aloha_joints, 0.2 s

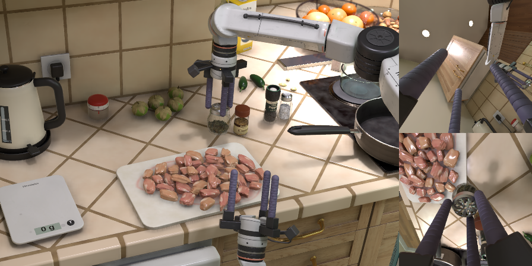R joints 110 54 65 62 -34 -109 126, 685 -496 132, -5 12 -99, 100 7 -4, 54. L joints 59 13 74 92 95 -94 -56, 466 -193 180, 17 -50 85, -11 -86 -49, 96. Torso joints 773. Camera 137 965 1102, 32 -76 -56, -91 -41 5
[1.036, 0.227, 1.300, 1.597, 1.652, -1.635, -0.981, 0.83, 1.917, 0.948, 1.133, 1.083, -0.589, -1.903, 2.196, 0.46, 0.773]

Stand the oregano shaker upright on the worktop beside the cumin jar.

[1.037, 0.228, 1.300, 1.597, 1.651, -1.636, -0.980, 0.83, 1.861, 0.863, 1.151, 0.894, -0.648, -1.886, 2.091, 0.38, 0.773]
